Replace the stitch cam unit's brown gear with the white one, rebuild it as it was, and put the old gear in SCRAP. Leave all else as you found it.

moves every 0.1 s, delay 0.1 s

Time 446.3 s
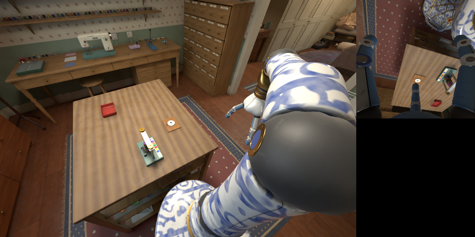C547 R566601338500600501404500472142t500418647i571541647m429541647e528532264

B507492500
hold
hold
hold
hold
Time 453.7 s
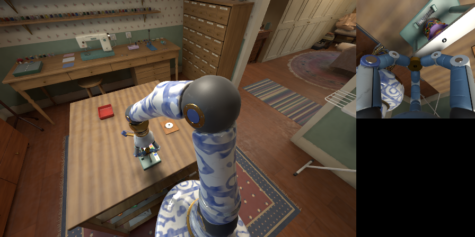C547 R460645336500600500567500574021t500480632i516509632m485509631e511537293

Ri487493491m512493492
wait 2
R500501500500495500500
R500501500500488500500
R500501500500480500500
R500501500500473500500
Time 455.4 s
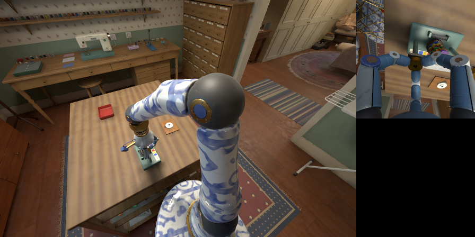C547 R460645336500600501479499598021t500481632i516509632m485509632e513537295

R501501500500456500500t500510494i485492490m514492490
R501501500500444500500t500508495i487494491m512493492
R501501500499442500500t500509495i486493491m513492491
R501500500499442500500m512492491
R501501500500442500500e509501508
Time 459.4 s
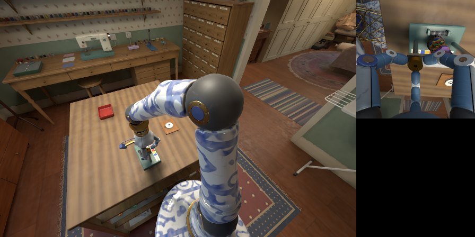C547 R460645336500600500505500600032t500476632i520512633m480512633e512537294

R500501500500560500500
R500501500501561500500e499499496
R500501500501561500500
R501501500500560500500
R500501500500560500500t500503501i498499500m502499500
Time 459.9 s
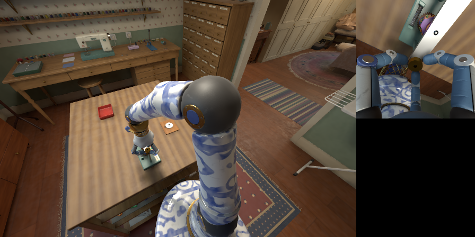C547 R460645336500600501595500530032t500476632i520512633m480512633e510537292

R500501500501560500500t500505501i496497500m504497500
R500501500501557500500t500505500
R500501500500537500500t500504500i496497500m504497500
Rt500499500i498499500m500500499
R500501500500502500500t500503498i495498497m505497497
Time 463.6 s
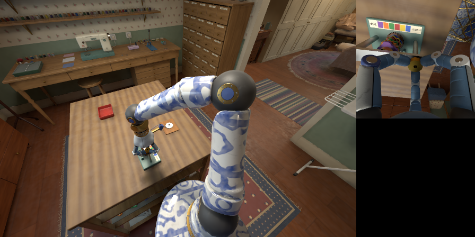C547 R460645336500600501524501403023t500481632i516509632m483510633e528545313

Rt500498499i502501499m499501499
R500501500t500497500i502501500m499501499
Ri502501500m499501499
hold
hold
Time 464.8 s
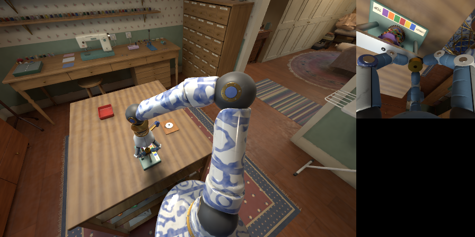C547 R460645336500600500533501405031t500477632i520512632m480512632e530546314

R499501499500561500500
R500501500500560500500
R500501500500561500500
R500501500500560500500
R500500500500560500500
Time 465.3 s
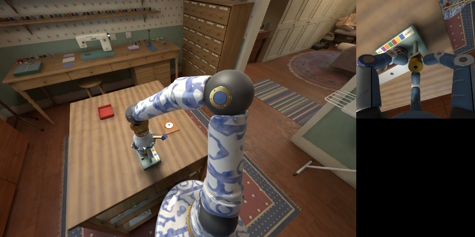C547 R460645336500600500438500421031t500477632i520512632m480512632e523541306

R500501500500560500500
R500501500500560500500
R500501500500560500500
R500501500501560500500
R500501500501560500500
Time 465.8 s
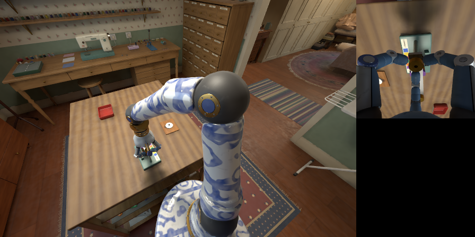C547 R460645336499600500402499519031t500477632i520512632m480512632e517538299

R500501500500561500500
R500501500500560500500
R500501500500561500500
R500501500500560500500
R500501500500561500500
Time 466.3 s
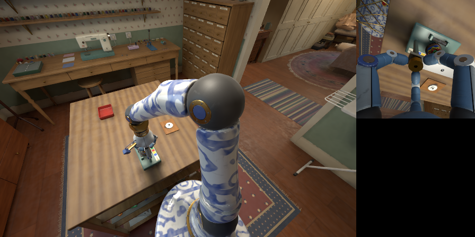C547 R460645336500600500472500596031t500477632i520512632m480512632e513537295

R500501500501561500500e499499495
R500501500501560500500
R501501500500560500500
R500501500500560500500
R500501500501561500500
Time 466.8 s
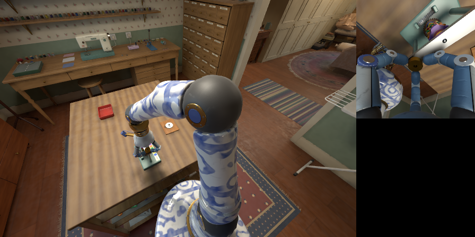C547 R460645336500600500580500560031t500477632i520512632m480512632e511537292

R500501500501561500500
R500501500500561500500t500503500i498499500m502499500
R500501500500561500500t500505500i496498500m504498500
R500501500500556500500
R500501499500535500500t500504500i496497500m504498500
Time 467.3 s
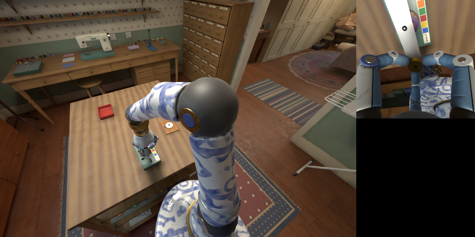C547 R460645336500600500594500466026t500480632i518511632m482511632e509537290

R500501500500514500500t500498500i496497500m499500500
Rt500500499i497499499m502498499
Rt500505497i492496495m507495496
R500501500500496500500t500508496i491496494m510494494
R500501500500476500500
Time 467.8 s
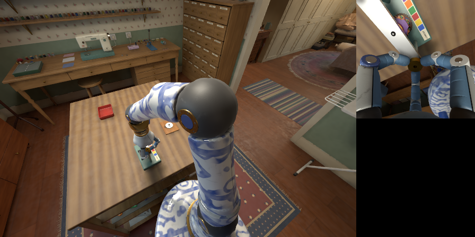C547 R460645336500600500586500448022t500481632i516509632m484510632e509536290

R500501500500453500500t500506497
R500501500500441500500i492495494m509495494
R500501500500440500500t500507496i491494493m511494493
R500501499500440500500t500508495i490493492m512494492
R500501499500439500500i489493492
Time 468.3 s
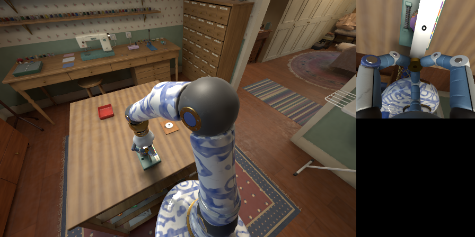C547 R460645336500600501595500532021t500481632i515509632m483509632e510537291

R501500499500439500500e507500504
R501500499500440500500
R501501500499439500500
R501501500499439500500
R501500500500439500500
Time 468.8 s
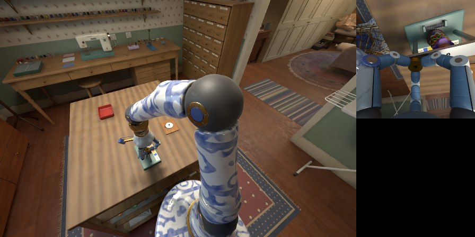C547 R460645336500600500515500599021t500481632i515509632m484509632e512537293

R501500500500439500500
R501500500500440500500
R501500500500440500500
R501500500500439500500e509501507
R501500500499439500500
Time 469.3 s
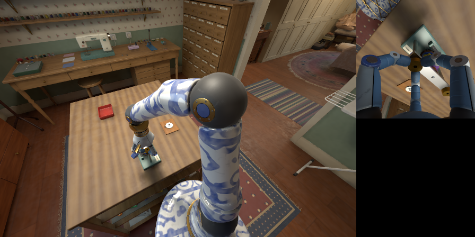C547 R460645336499600501418499558021t500481632i515510632m484509632e515537296

R501500501499439500500i490492492m513494492
R501501501500440500500
R501500501500439500500
R501500500500440500500
R501501501500440500500e512505513
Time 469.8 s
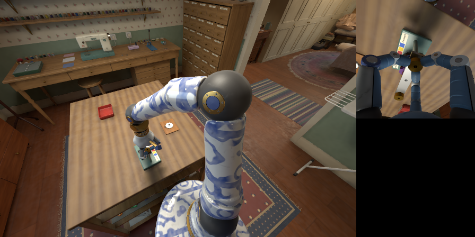C547 R460645336499600500417500444021t500481632i516509632m484510632e520539302

R501501501500439500500
R501500501500440500500
R500501500500440500500t500506497i492493494m509495494
R500501500500440499500t500502499i497498498m503498498
R500501501500444499500t500499500i500501500m500501500e516514521
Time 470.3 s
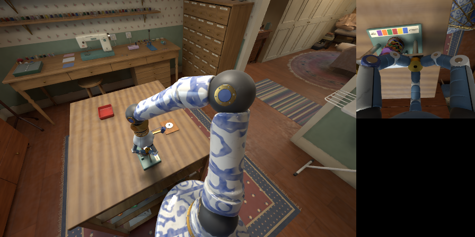C547 R460645336500600500502500400021t500481632i516509632m484509632e526542309

R500501501500464500500i501501500m499501500
Rt500498500i502501500m499501500
R500501500500498500500t500497500i502500500m499501500
Rt500497500i503501500m498501500
Rm498501500
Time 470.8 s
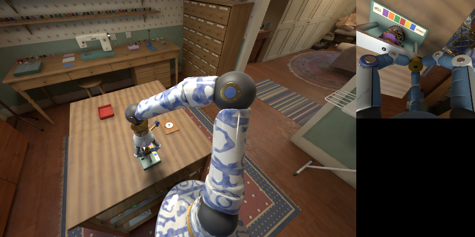C547 R460644336500600501544501410027t500478632i518511632m481511633e530546315

R500501499500504500500
R500501499500524500500
R500501500500547500500t500499500i501500500
R500501500500558500500
R500501500500560500500t500499501
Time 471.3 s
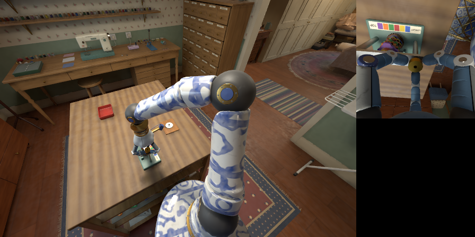C547 R460644336500600500500500400031t500477632i520512632m480512633e527544311

R500501500500560500500
R500501500501561500500
R500501500501561500500
R500501500500560500500
R500501500500560501500
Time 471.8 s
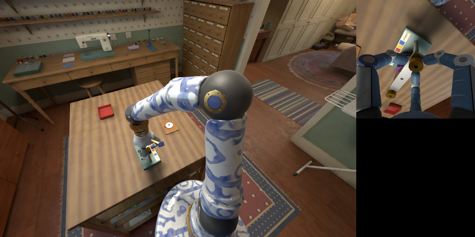C547 R460644336500600500406500465031t500476633i520512632m480512633e519539300

R500501500500560500500
R500500500500560500500
R500501500500560500500
R500501500500560500500
R500501500500561500500
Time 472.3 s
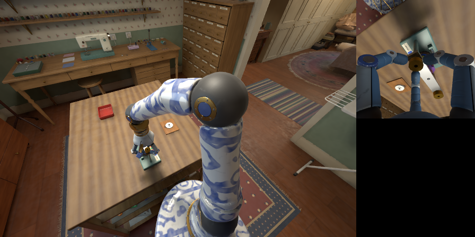C547 R460644336499600500419499559031t500476633i520512632m480512633e515537296

R500501500500561500500
R500501500501561500500
R500501500501561500500
R500501499500561500500
R500501499500560500500e499499497
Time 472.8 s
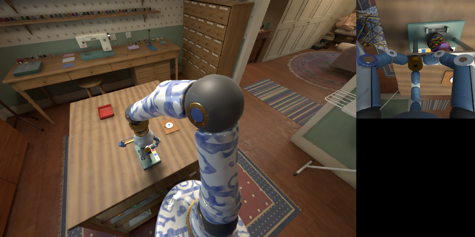C547 R460644336500600501516499599031t500476633i520512632m480512633e512537293

R500501500500560500500
R500501500500561500500
R500501500500561500500
R500501500501561500500
R500501500501561500500t500503500i498499500m502499500
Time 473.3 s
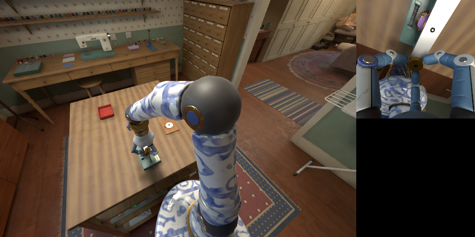C547 R460644336500600500598500520031t500476633i520512632m480512633e510536291

R500501500500560500500t500505500i496498500m504497500
R500501500500556500500t500505500
R500501500500536500500t500504500i496498500m504497500
R500501500500515500500t500499500i499500500m501500500
Rt500502498i495497497m505497497
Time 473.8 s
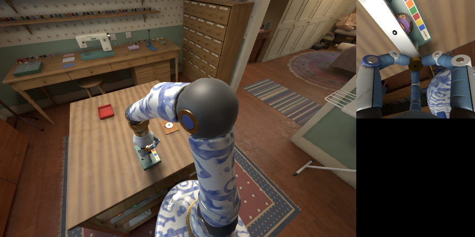C547 R460644336499600500584501446024t500480633i517510633m483510633e509536290

Rt500505496i492495494m508495494
R500501500500495500500t500507495i491495493m509494493
R500501500500475500500t500506496i492496495m509495494
R500501500500453500500
R500500500500442500500i492495495
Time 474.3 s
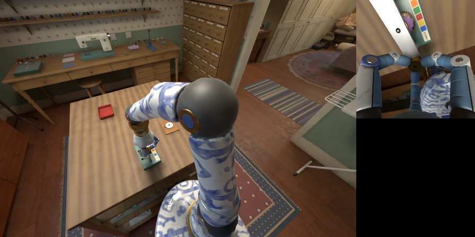C547 R460645336500600500595500468021t500481632i516509631m484509632e509536290

R500500500500440500500t500506496i491494494m510495493
R500500500500440500500t500508496i489493493m512494492
R500500500500438500500
R501500500500438500500m512493492
R501500500500440500500t500508495i489493492e507500505
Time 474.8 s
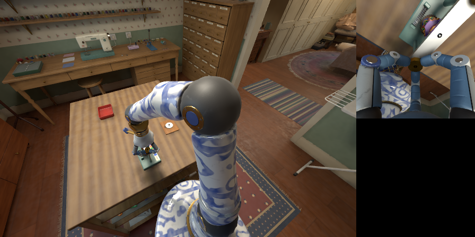C547 R460644336500600501572500570021t500481632i516509632m484509632e510536291

R500500500499440500500
R500500500499440500500
R500500500500440500500
R501500500500439500500
R501500500500439500500
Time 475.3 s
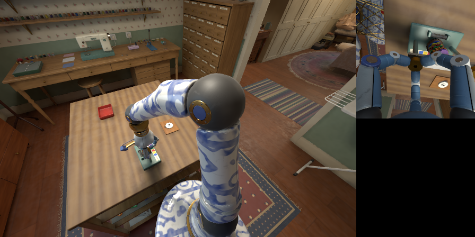C547 R460645336500600501471499596021t500481632i516509632m484509632e513537294

R501500500500439500500
R501500500500439500500
R501500500499439500500e508502508
R501500500500439500500
R501500500500440500500
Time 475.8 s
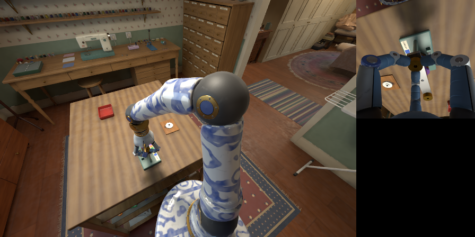C547 R460644336499600500401499517021t500481632i516509632m484509632e516538297

R501500500500440499500
R501500500500440499500e511504511
R501500500500439500500
R501500500499439500500
R501500500500439500500
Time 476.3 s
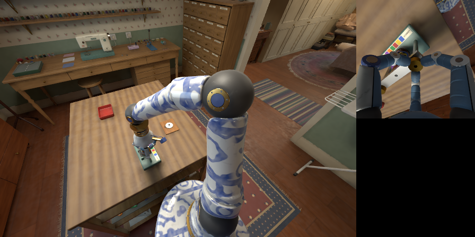C547 R460644336500600500449500414021t500481632i516509632m484509632e523540305

R501500500500440500500t500506497i491495494m509494494
R501500500500440500500t500502499i497498498m503498498
R501500501500443500500t500499500i501500500m500501500
R500500501500464500500i501500500m499501500
R500501500t500498500i502501500
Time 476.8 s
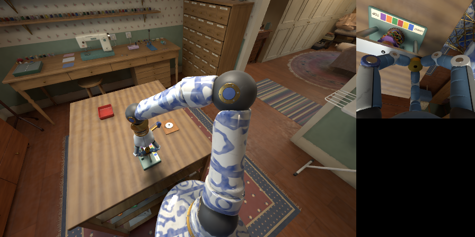C547 R460644336499600500542501409024t500480632i517510632m482510633e529545313

R500501500500498500500t500497499i502501499m499501499
Rt500497499i503501499m499502499
Rt500498500i502501500m499502499
R500502500500504500500
R500502500500525500500m499500500
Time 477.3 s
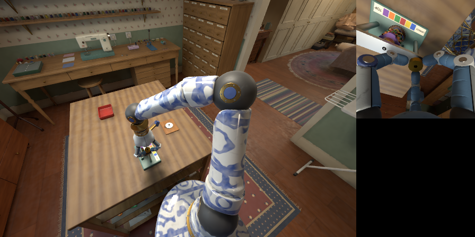C547 R460644336499600501542501409030t500477632i520511632m480512632e529545313

R500501499500547500500i501500501
R500501499500558500500m499500501
R500501500500560500500
R500501500500560500500t500499500
R500500500500560500500
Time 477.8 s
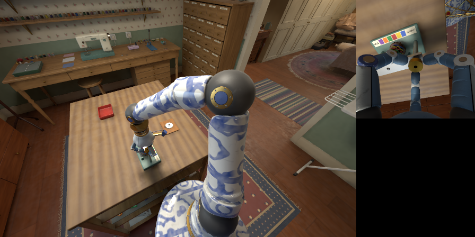C547 R460644336500600500448500415031t500477632i520511632m479512633e522540304

R500501500500561500500
R500501500500561500500
R500501500500561500500
R500501500500560500500
R500501500500560500500e495498493
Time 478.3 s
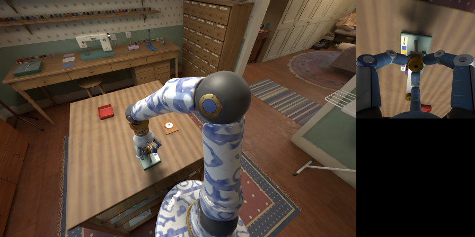C547 R460644336499600500400499497031t500476632i520511632m479512633e517538298

R500501500500561500500
R500501500500560500500
R500501500501561500500
R500501500501561500500
R500501500500560500500
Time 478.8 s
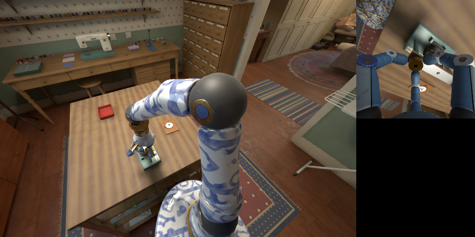C547 R460644336500600501462499593031t500476632i520511632m479512633e513537294

R500501500500560500500
R500501500500561500500
R500501500500561500500
R500501500500560500500
R500501500501560500500
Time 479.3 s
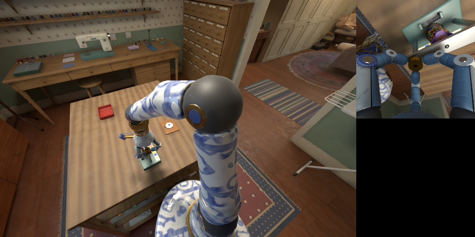C547 R460644336500600500556500583031t500476632i520511632m479512633e511537292

R500501500501561500500
R500501500500560500500
R500501500500560500500t500503501i498499500m503499500
R500501499500561500500t500505501i496498500m505498500
R500501499501556500500i496498500
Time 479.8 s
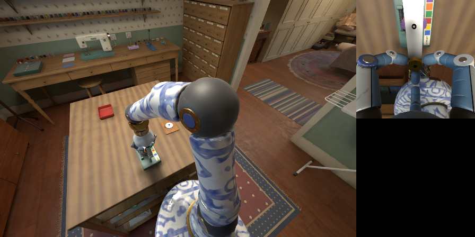C547 R460644336500600500599500487029t500477633i520511632m480511633e509536290

R500501500500536500500t500504500i496498500m504497500
R500501500500514500500t500500499i499500499m501499499
Rt500503497i494497496m505496496
Rt500507495i490494493m510493492
R500501500500496500500t500510494i487493491m513492491
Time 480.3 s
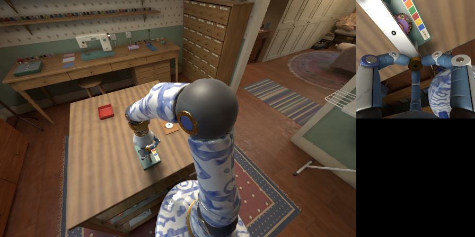C547 R460644336500600500584501447023t500480632i517509632m484510632e508536289

R500500501500475500500
R500500501500453500500e506500504
R501500501500442500500
R501500501500440500500i489492492
R500500501500440500500i490492493
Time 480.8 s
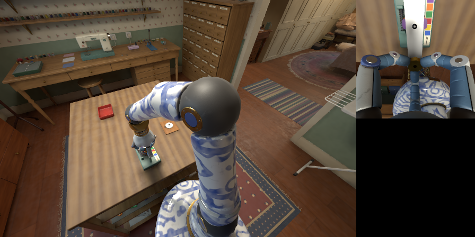C547 R460644336500600501599500510021t500481632i515510631m483508632e510536291

R500500501500439500500
R500500501500439500500
R500500501500439500500
R500500501500440500500
R500500501500440500500
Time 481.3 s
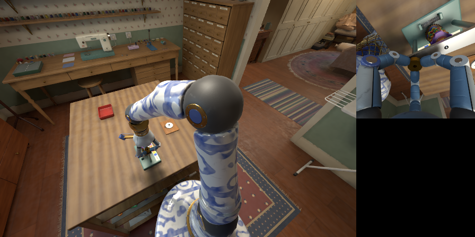C547 R460644336499600501536499593021t500480632i515509632m484508632e512537292

R500500501499439500500
R500500501499439500500e507501507
R500500501500439500500i490492492m513495491
R500500501500439500500
R500500501500440500500
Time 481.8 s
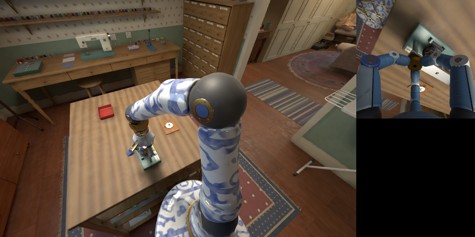C547 R459644336499600501425499566021t500480632i516509632m484508632e515537296

R500500501500440500500
R500500501500439500500
R500500501500440500500e509503510
R500500501500439500500
R500500501500439500500
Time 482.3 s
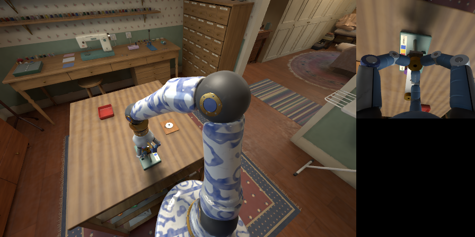C547 R459644336499600500403499474021t500480632i517509632m485509632e518538299

R500500500500439500500
R500500500500440500500
R501501500500440499500e514508516
R501501500500439500500
R501499501500439500500
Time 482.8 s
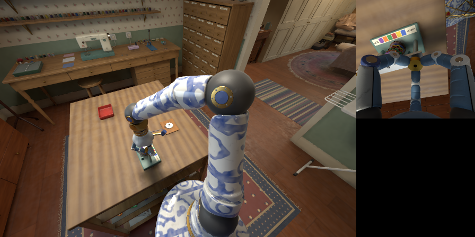C547 R460644336500600500480500402021t500481632i517509632m485509632e524541306

R501496501500444500500
R500497501500464500500
hold
R500501499500498500500
hold
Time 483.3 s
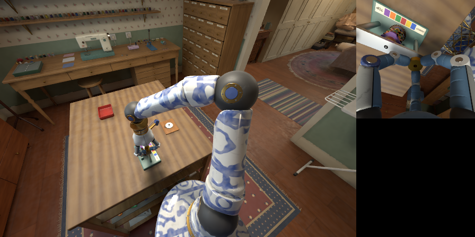C547 R460642336499600501544501410021t500481632i517509632m485509632e530545313

hold
R500496500
R499490500500504500500
R496484498500520500500
R491482495500537500500
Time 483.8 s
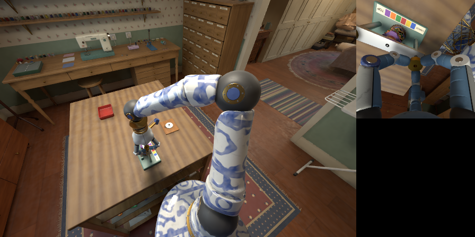C547 R459639336499600501539501408021t500481632i517509632m485509632e530544311

R481486489500547500500
R472493485500551500500
R467498483500553500500
R467501482500553500500
R470504483500554501500
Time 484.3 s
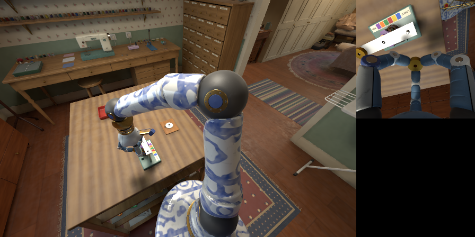C547 R447634329500600501454500411021t500481632i517509632m485509632e519540303

R473507485500554501500
R477512488500554501500
R480517490500555500500
R484523491500555500500
R487528493501554501500
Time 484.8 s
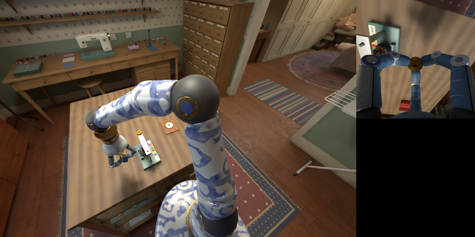C547 R434640322500600500401500490021t500481632i517509632m485509632e506541302

R491533494501554501500
R494537496500554500500i488492491m511493492
R497540498500554500500
R499541499501553501500e480510503
R500536500501547501500
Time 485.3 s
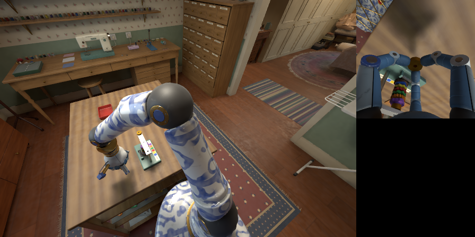C547 R430661320500600500444500583021t500481632i516509632m485509632e491547303

R501530500500540501500
R501523500500530501500
R501516500501521500500
R501508500501510500500
R500503499500503500500
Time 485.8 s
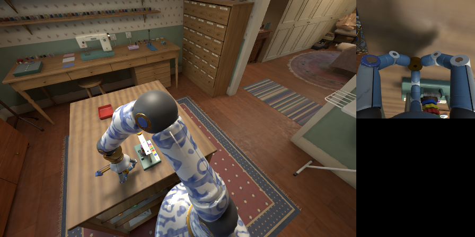C547 R430671320500600501489499599021t500481632i516509632m485509632e485551303

R500501500
R500501500500500500500
hold
R500501500
R500507500
R500514500
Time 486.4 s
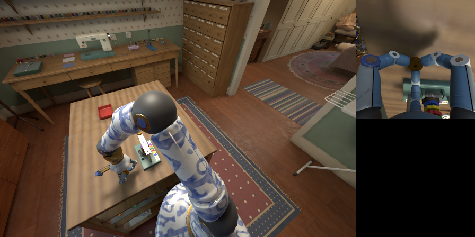C547 R430672320500600501490499599021t500481632i516509632m485509632e484551303

R500517500
R500515500t500507496i491494494m509495494
R500509500t500502499i497498498m503498498
Rt500499500i501500500m499500500
Rt500499500i501501500m499501500
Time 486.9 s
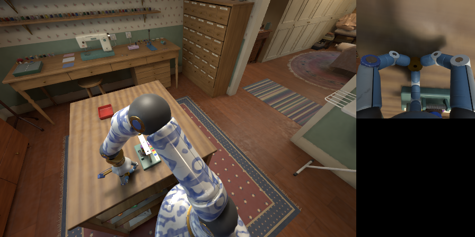C547 R430678320500600500490500599022t500480632i517509632m484509632e481554305

Rt500498500i501501500m499501500
Rt500498500i502501500m498501500
Rt500494500i505503500m495503500
Ri505503500m494503500
hold
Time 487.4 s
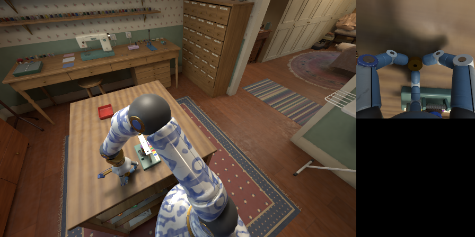C547 R430678320500600501490499599034t500474633i521512632m479512632e481554305

Rt500499500
Rm499501500
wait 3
R500494500
R500485500500501500500
R500473500500506500500
